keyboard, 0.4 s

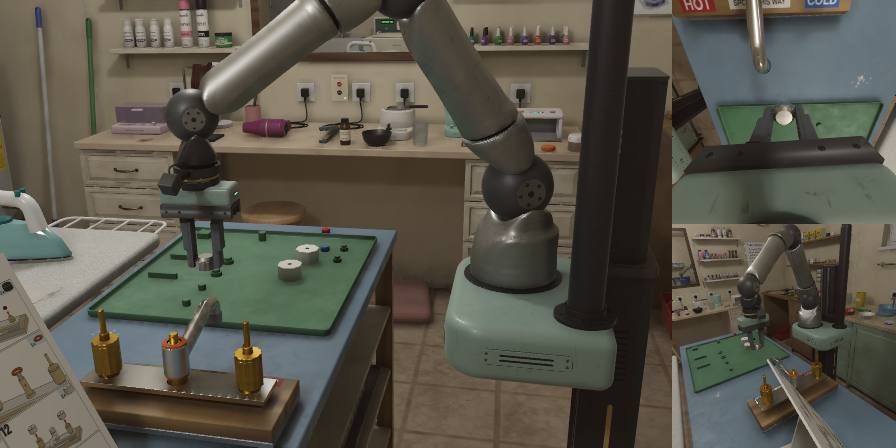R -213 395 1025, 0 100 0, -99 0 17, 31. Base. Camera 538, -1 32 95, 100 3 0

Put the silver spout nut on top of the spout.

> a5 r14 s97 x9
